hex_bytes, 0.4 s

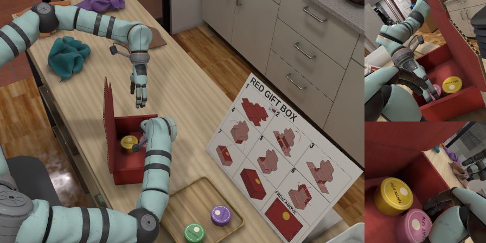R -109 1019 853, -4 99 10, -35 -10 93, 69, tips 13 -2 104, 18 80 105, 3 80 105. L -148 924 953, -20 96 -17, -37 9 92, 62, tips 12 -2 104, 18 -76 105, 4 -76 105. Base. Camera 1897, 0 74 68, 100 0 0

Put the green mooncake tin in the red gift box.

7CD8064DB8008008001BD80080080080080C80080080C8008008008008008008003B9800800800800800800800800800800800800
